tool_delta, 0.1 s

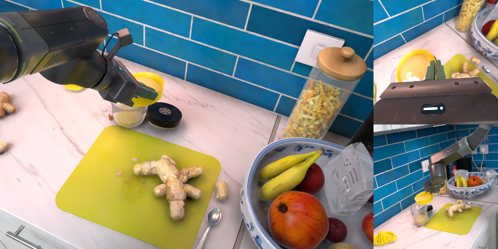R -36 500 545, 67 65 37, 54 -8 -84, 3. Camera 674, 7 74 67, 100 -9 0

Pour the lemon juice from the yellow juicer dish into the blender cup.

R507497493492503492497
